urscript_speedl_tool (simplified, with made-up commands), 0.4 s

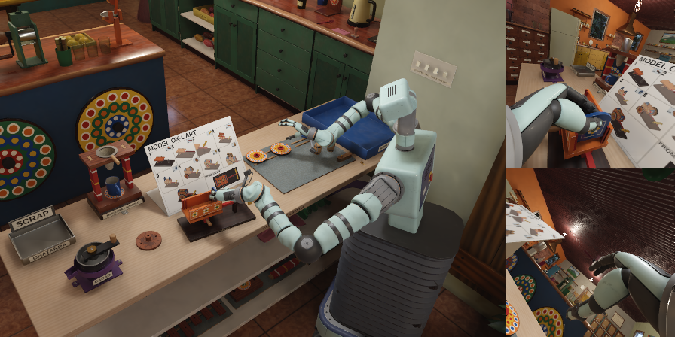R 193 1126 1803, -84 45 31, -46 -89 4, 72, tips 13 -3 104, 18 81 105, 4 81 105. L -101 1128 1344, -42 50 75, 88 1 48, 3, tips 13 -31 105, 18 -46 106, 4 -46 105. Base. Camera 2088, 2 60 80, 100 -4 0

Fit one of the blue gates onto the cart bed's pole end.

right: speedl(in_tool([0.000, 0.000, 0.000, 0.00, 0.00, 0.00]), a=5)
right: rq_move(29)
right: set_thumb([0.000, 0.000, 0.000])
right: set_index([0.000, 0.000, 0.000])
right: set_middle([0.000, 0.000, 0.000])
left: speedl(in_tool([-0.036, 0.001, 0.024, 0.03, 0.02, 0.01]), a=5)
left: rq_move(255)
left: set_thumb([0.000, 0.000, 0.000])
left: set_index([0.000, 0.000, 0.000])
left: set_middle([0.000, 0.000, 0.000])
set_base([0.000, 0.000, 0.000])
